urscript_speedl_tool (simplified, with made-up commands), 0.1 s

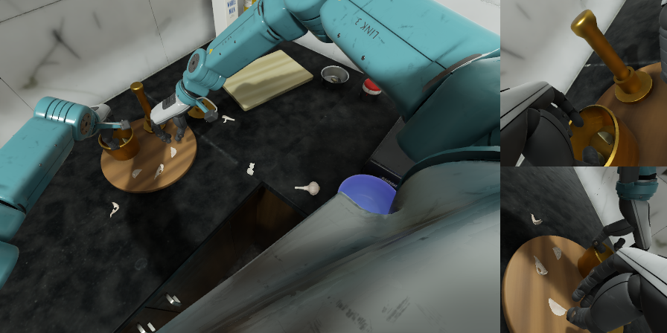R -208 513 423, -9 100 -1, -99 -9 -15, 9, tips 15 35 124, 21 59 125, 4 59 125. L -360 513 426, -2 100 6, 35 6 -93, 19, tips 16 -22 106, 17 -68 108, 6 -44 68. Base. Head -37 57. Camera 584, 0 84 54, 100 0 0

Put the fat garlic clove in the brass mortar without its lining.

right: speedl(in_tool([0.000, 0.000, 0.000, 0.00, 0.00, 0.00]), a=5)
right: rq_move(230)
right: set_thumb([0.000, 0.000, 0.000])
right: set_index([0.000, 0.000, 0.000])
right: set_middle([0.000, 0.000, 0.000])
left: speedl(in_tool([0.000, -0.005, -0.084, 0.00, 0.00, 0.00]), a=5)
left: rq_move(205)
left: set_thumb([0.000, 0.000, 0.000])
left: set_index([0.000, 0.000, 0.000])
left: set_middle([0.000, 0.000, 0.000])
set_base([0.000, 0.000, 0.00])
set_head([0.00, 0.00])
